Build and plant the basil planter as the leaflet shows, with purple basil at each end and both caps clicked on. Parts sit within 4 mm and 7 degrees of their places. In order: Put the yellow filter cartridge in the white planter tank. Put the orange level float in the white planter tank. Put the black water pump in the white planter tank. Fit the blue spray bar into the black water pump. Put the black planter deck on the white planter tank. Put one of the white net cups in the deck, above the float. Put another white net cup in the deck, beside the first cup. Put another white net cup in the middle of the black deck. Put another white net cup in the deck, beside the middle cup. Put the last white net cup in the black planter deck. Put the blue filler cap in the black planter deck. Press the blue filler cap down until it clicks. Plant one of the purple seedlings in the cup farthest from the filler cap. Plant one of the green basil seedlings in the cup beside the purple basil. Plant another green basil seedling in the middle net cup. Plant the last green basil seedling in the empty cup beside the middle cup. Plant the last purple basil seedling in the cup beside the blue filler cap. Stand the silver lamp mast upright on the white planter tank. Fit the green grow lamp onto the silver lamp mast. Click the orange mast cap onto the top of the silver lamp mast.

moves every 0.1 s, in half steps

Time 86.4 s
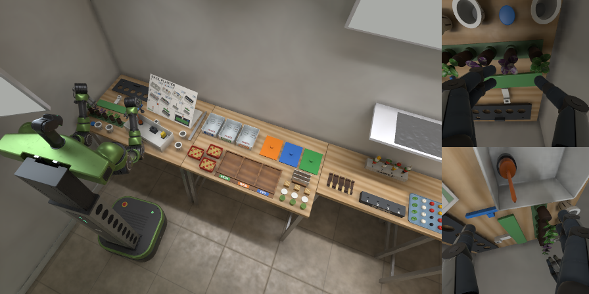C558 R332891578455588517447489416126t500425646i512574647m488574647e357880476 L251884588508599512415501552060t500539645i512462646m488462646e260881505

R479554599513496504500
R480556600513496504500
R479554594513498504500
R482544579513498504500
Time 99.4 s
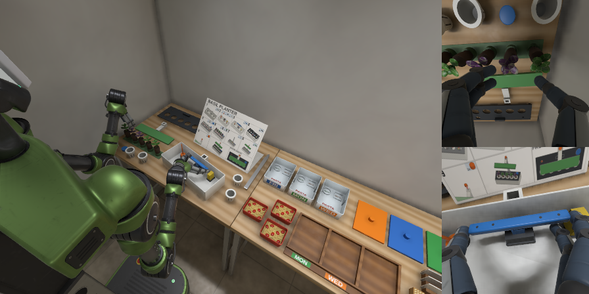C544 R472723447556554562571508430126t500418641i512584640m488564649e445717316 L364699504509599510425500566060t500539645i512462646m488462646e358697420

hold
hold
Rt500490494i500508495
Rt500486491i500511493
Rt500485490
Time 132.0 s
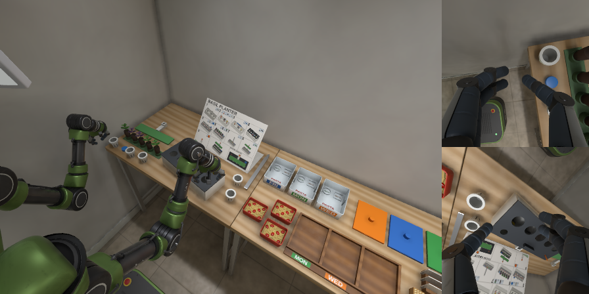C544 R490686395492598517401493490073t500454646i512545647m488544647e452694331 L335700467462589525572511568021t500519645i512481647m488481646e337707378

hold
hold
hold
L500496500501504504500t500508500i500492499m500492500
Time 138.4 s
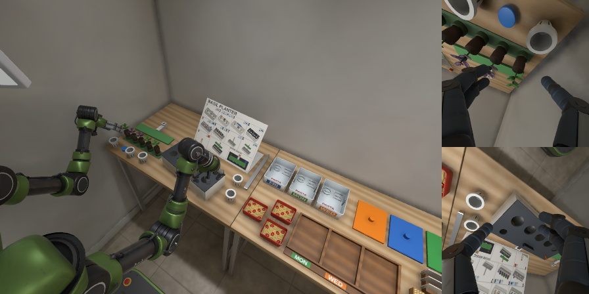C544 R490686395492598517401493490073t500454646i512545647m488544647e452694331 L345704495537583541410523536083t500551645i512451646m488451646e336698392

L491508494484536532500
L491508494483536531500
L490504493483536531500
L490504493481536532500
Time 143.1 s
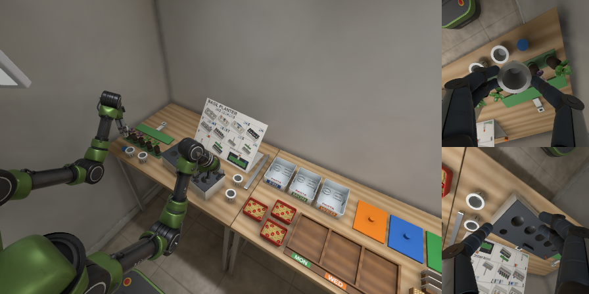C544 R490686395492598517401493490073t500454646i512545647m488544647e452694331 L369690482500600500457500590047t500532645i512468646m488467646e355687401

L641466448500518500500
L643472447500518500500
L644480445499518498500
L644486445500518500500
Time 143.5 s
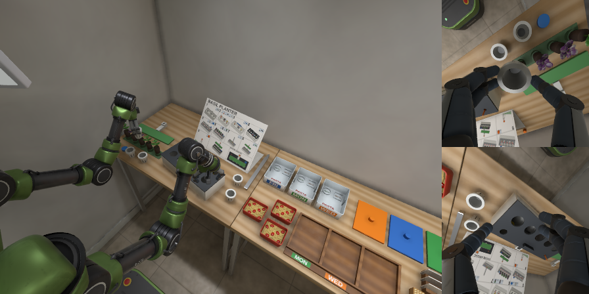C544 R490686395492598517401493490073t500454646i512545647m488544647e452694331 L391686474499600500466500594047t500532645i512468646m488467646e366685399

L644494445500518500500
L644502445500520500500
L643508447499520498500
L641516448499518498500
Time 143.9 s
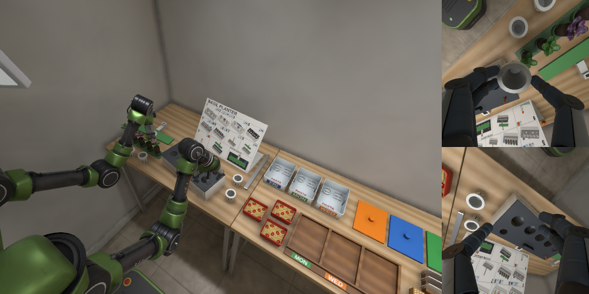C544 R490686395492598517401493490073t500454646i512545647m488544647e452694331 L414685466499600500476500597047t500532645i512468646m488467646e377682394

L635532450499518498500
L625546453500518500500
L593554464502514499500
L557556476502510499500
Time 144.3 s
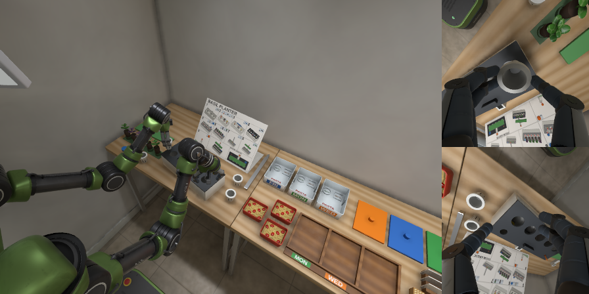C544 R490686395492598517401493490073t500454646i512545647m488544647e452694331 L435692459499600499485500599047t500532645i512468646m488467646e386681389

L527542487
hold
L502508496499502498500
hold
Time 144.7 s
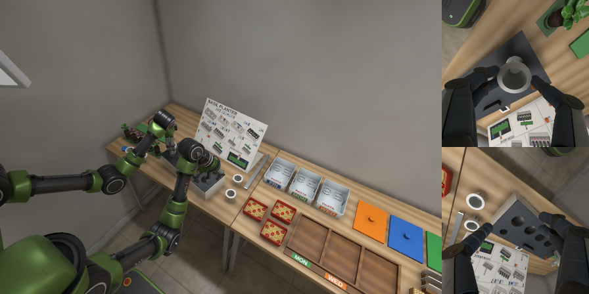C544 R490686395492598517401493490073t500454646i512545647m488544647e452694331 L438697457499600500487500599047t500532645i512468646m488467646e386682387

hold
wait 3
L497498500
L496498501
hold
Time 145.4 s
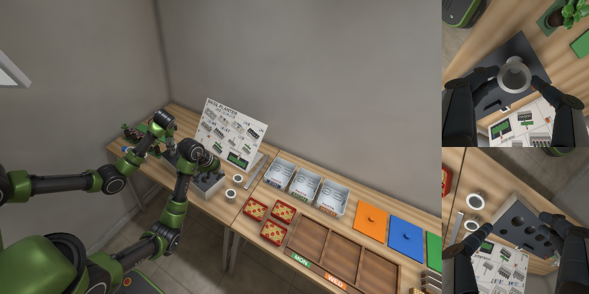C544 R490686395491598517401493490073t500454646i512545647m488544647e452694331 L438697458500600499488501599047t500532645i512468646m488467646e386682387

hold
hold
hold
L500506497
L502516499498500501500
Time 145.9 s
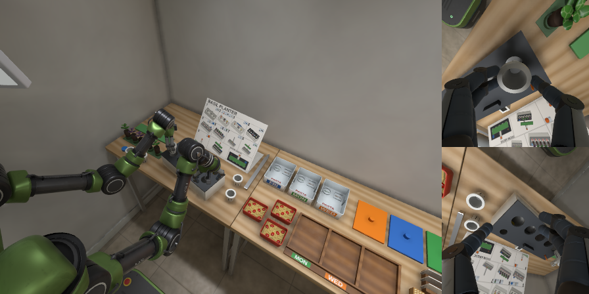C544 R490686395491598517401493490073t500454646i512545647m488544647e452694331 L438698458500600499488501599047t500532645i512468646m488467646e386682387

L503522498
L502522499
L500522497
L498524497
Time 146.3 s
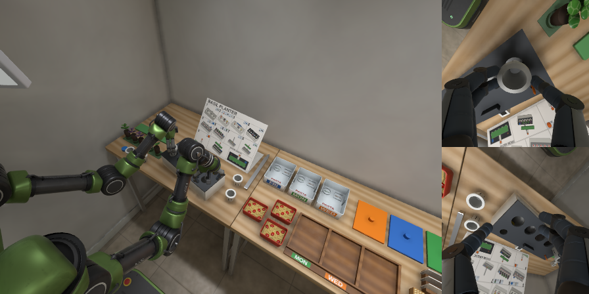C544 R490686395491598517401493490073t500454646i512545647m488544647e452694331 L439701458499600498488501599047t500532645i512468646m488467646e385683387

L498534497
L499544498
L499548498
L499544498
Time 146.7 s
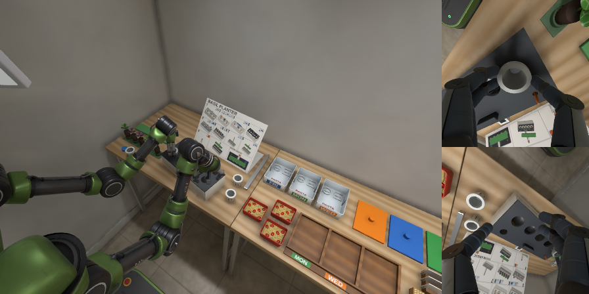C544 R490686395491598517401493490073t500454646i512545647m488544647e452694331 L439708458499600498488501599047t500532645i512468646m488467646e384685385

L499530498
hold
hold
hold
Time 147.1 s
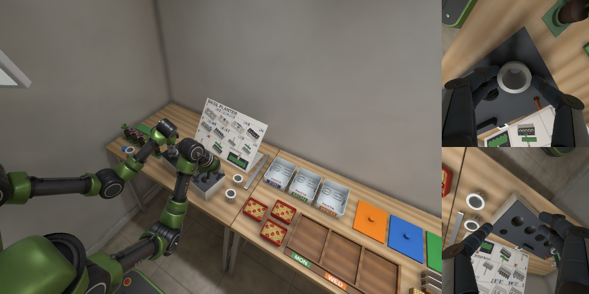C544 R490686394492598517401493490073t500454646i512545647m488544647e452694331 L439711458499600499488501599047t500532645i512468646m488467646e383686385

hold
Lt500494499i500505499m500505499
L499502498498502501500t500498500i500502500m500502500
Lt500501500i500499500m500499500
L497500500t500502500i500498500m500498500
L497486500500500500500t500504500i500497500m500497500
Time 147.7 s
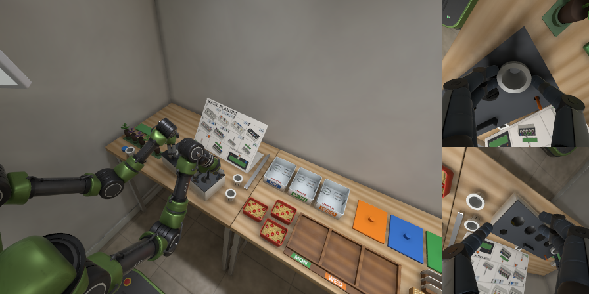C544 R490686394491598517401493490073t500454646i512545647m488544647e452694331 L439711458499600498489501599050t500533645i512466647m488466647e383686385

L493468500500498500500t500505500i500496500m500496500
L466452505500492500500t500514500i500488500m500488500
L436446511500488500500t500516500i500486500m500486500
L399452519500484500500i500488500
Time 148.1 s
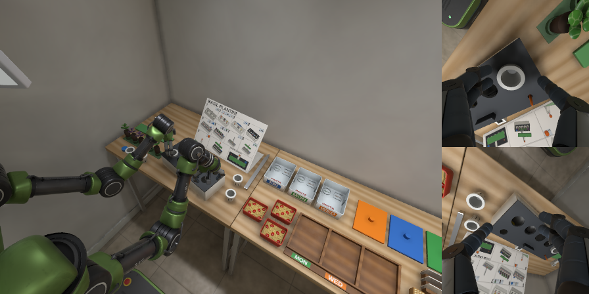C544 R490686395491598517401493490073t500454646i512545647m488544647e452694331 L433704459499600498484501599076t500547645i512454647m488454647e383686386

L374462523500482500500
L359476527500480500500
L353484529500480500500t500501501
L351492528500480500500m500499500
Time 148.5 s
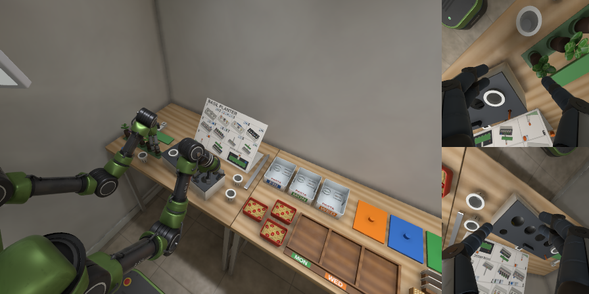C544 R490686395491598517401493490073t500454646i512545647m488544647e452694331 L412700464500600499474501597084t500551645i512450647m488451647e374690388

L351498528500480500500
L351504528501480502500
L352510527501480502500
L357520526501480502500
